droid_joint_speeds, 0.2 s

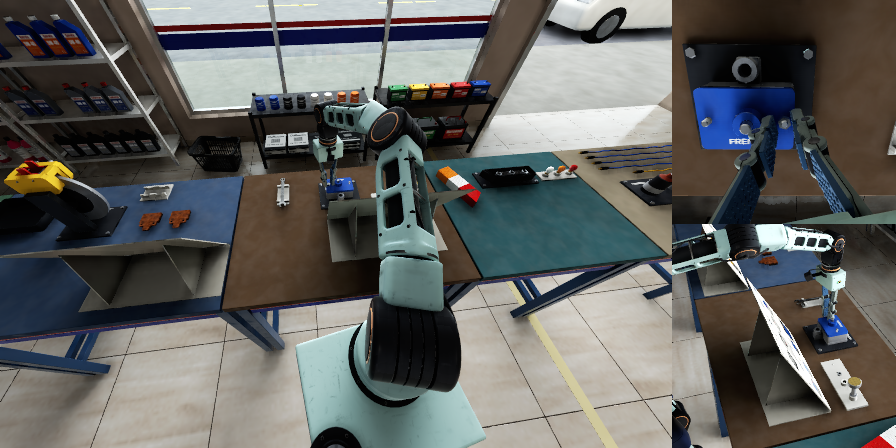R joints 24 72 46 53 -47 70 -173, 691 -63 78, 0 1 -100, -11 99 1, 19. Torso joints 417. Camera -8 114 726, 58 -17 -79, -29 -96 0

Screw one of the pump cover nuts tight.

[0.00, 0.00, 0.00, 0.00, 0.00, 0.00, 0.00, 1.00, 0.000]
